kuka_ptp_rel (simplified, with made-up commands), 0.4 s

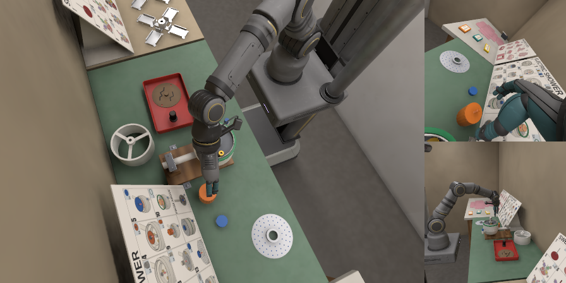R joints -18 29 13 83 26 44 -59, 487 312 163, 0 -1 -100, 32 95 -1, 68, tips 13 -1 104, 20 79 105, 6 80 106. Torso joints 500. Base. Camera 575 450 804, -19 -33 -92, -93 37 5

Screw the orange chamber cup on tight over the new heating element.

PTP_REL {A1 0.75, A2 10.94, A3 2.49, A4 -5.96, A5 -0.76, A6 1.21, A7 -10.27}
GRIP(68.3)
